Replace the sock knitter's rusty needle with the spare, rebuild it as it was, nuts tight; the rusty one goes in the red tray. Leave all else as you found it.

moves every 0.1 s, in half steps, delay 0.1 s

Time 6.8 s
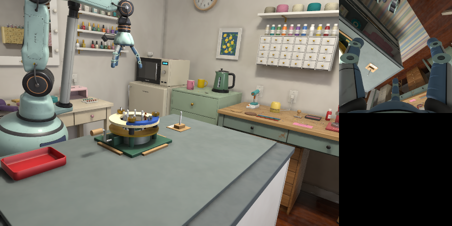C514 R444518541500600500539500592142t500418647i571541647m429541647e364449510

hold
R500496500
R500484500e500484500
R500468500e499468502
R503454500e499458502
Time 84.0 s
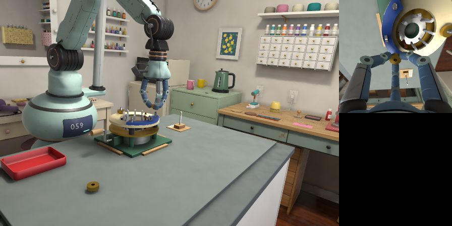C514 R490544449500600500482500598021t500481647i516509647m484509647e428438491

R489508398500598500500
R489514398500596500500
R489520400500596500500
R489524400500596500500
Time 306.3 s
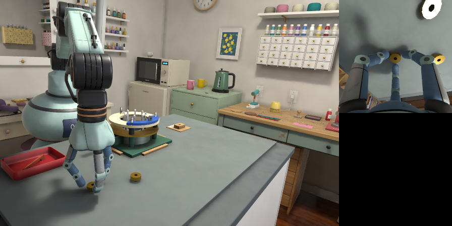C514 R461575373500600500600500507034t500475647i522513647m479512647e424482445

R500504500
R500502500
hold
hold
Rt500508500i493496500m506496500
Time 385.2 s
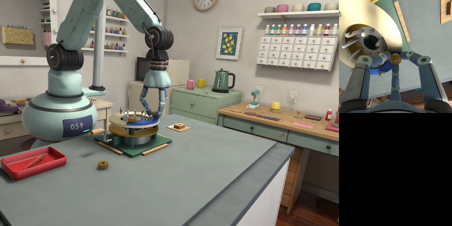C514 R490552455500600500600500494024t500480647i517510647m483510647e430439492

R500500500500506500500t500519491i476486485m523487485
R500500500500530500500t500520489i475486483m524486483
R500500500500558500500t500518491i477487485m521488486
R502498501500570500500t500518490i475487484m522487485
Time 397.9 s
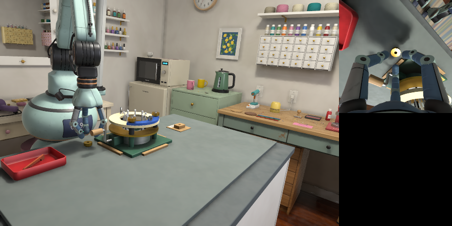C514 R437568434500600500551500586034t500475647i522513647m478513647e411436480

hold
R499508502
R497516501
R497520501
R498522499
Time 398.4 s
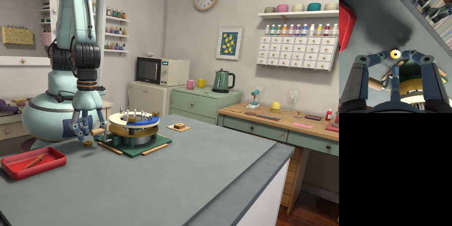C514 R437570434500600500551500586034t500475647i522513647m478513647e412437479

R500522500
R500520500
R500516500
R500512500
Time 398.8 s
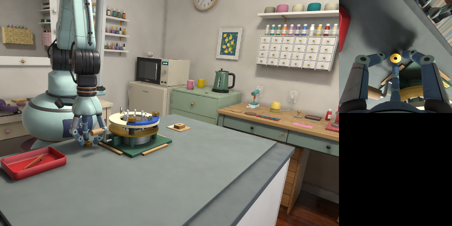C514 R437575435500600500551500586034t500475647i522513647m478513647e414439476

hold
hold
hold
Rt500508500i493496500m507496500
hold
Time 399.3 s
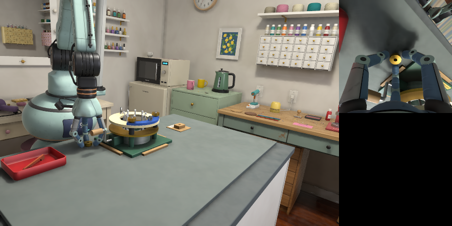C514 R437576435500600500551500586034t500475647i522513647m479513647e414440475

hold
Rt500504499i496498500m504498499
Rt500505498i494496499m506496498
Rt500507496i492495497m508495496
Rt500508496i490494496m509493495
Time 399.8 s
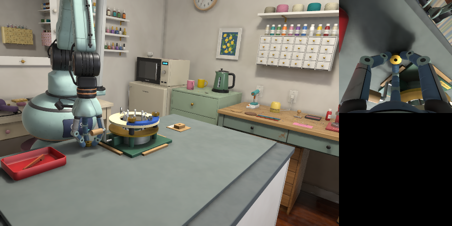C514 R437576434500600500551500586023t500481647i517510648m483510648e414440475

Rt500509495i489493494m511492494
Ri487493493m512492493
hold
hold
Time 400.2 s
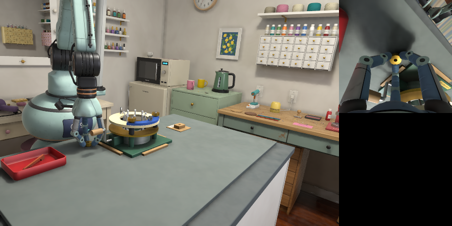C514 R437576435500600500551500586021t500482646i516509647m483509647e414440475

hold
R500494500
R500486500
R500468500
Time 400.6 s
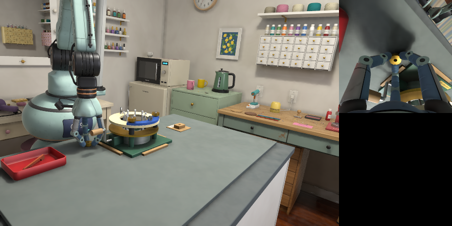C514 R437575434500600500551500586021t500482646i516509647m483509647e414440475

R500450500
R500440500
R499440502
R500442500
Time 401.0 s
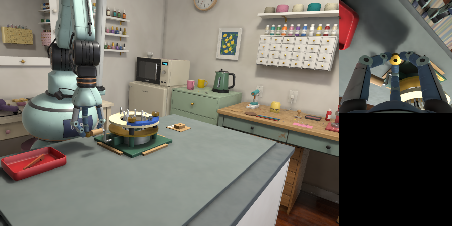C514 R437566434500600500551500586021t500482646i516509647m483509647e410435481

R502440501502496501500
R507438510502476501500
R517436521500454500500
R531444538500446500500
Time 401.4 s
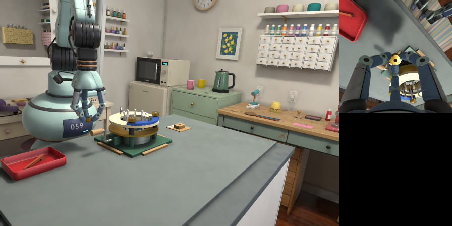C514 R437553435500600500545500590021t500482646i516509647m483509647e406430489

R543452555500444500500
R549466566500444500500
R553476571500444500500
R553490571502444501500
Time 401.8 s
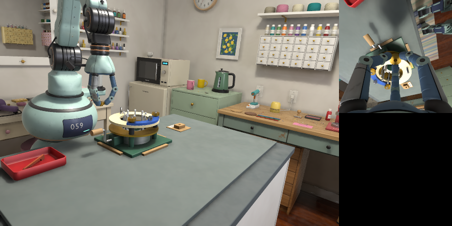C514 R445542446500600499504501600021t500482646i516509647m483509647e404426500

R551502567502444501500
R543514555501444498500
R529524538501448498500
R513520519502468501500
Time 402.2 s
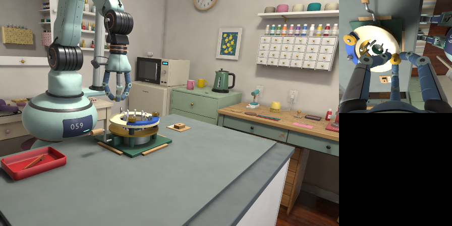C514 R456542460500600499463501593021t500482646i516509647m483509647e405425504

R505512504500488500500
R500504500501498498500
hold
hold
